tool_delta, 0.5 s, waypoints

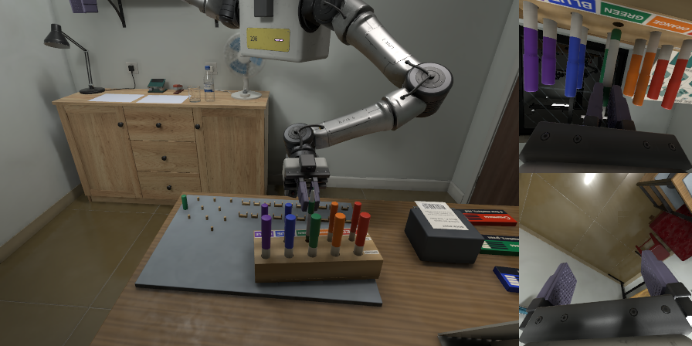R -532 -26 1027, 0 100 0, 71 0 -71, 94. L 104 341 517, 4 39 -92, 100 0 4, 11. Camera 1279, 0 47 88, 100 0 0

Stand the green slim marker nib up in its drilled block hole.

R500500500 L515500506501499500497
